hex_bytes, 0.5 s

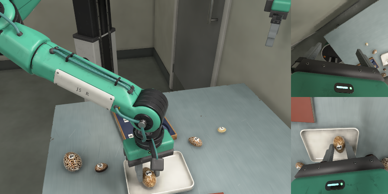R 6 528 409, 0 100 0, -94 0 -35, 35. L 413 304 775, 0 100 0, -50 0 -87, 110. Camera 1412, 0 58 82, 100 0 0

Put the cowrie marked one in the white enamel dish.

7FC8008508007F87FE942800800800800800800000
